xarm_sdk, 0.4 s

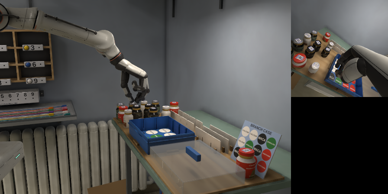R 669 274 171, -1 -1 -100, 96 26 -1, 3, tips 22 56 174, 33 81 176, 9 80 176, -14 58 90, -30 56 82. Base. Camera 683 -971 446, 3 98 -21, 100 -3 -1
arm.set_servo_cartesian([669.2, 273.5, 170.9, -179.2, 0.3, 105.4])
arm.set_gripper_position(21)
arm.move_thumb(22.0, 56.2, 173.7)
arm.move_index(33.0, 81.4, 176.4)
arm.move_middle(8.6, 80.3, 176.0)
arm.move_ring(-14.0, 57.7, 90.4)
arm.move_little(-30.0, 56.2, 82.1)
base.move(0.0, 0.0, 0.0)

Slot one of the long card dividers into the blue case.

arm.set_servo_cartesian([684.1, 307.7, 163.9, -180.0, -0.1, 106.5])
arm.set_gripper_position(99)
arm.move_thumb(21.2, 48.0, 176.5)
arm.move_index(34.0, 85.3, 178.4)
arm.move_middle(8.6, 85.3, 178.0)
arm.move_ring(-14.0, 57.3, 94.1)
arm.move_little(-30.1, 55.8, 84.5)
